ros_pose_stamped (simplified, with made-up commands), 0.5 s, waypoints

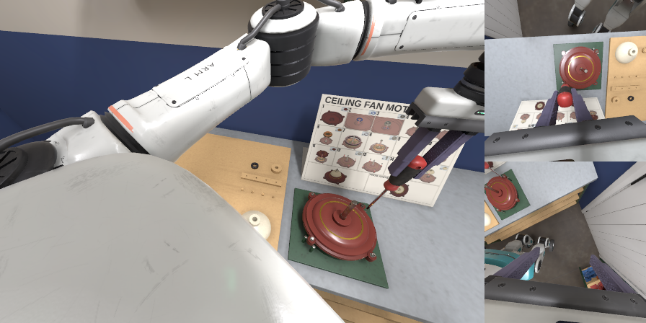R 272 -380 430, 0 0 -100, 0 -100 0, 128. L 553 25 241, 0 0 -100, -63 78 0, 31. Base. Head 49 46. Camera 122 61 528, 45 53 -72, 76 -65 0
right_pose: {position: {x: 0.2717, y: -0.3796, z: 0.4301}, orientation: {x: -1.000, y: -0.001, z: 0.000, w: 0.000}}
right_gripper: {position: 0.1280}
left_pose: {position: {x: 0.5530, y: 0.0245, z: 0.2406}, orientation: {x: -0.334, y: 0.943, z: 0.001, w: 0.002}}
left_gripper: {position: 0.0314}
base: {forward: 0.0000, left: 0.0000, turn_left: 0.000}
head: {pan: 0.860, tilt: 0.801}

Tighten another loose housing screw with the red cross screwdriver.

right_pose: {position: {x: 0.2721, y: -0.3794, z: 0.4299}, orientation: {x: -1.000, y: 0.000, z: 0.000, w: 0.000}}
left_pose: {position: {x: 0.5004, y: -0.0096, z: 0.2469}, orientation: {x: -0.523, y: 0.852, z: -0.001, w: 0.002}}
left_gripper: {position: 0.0000}
head: {pan: 0.858, tilt: 0.801}
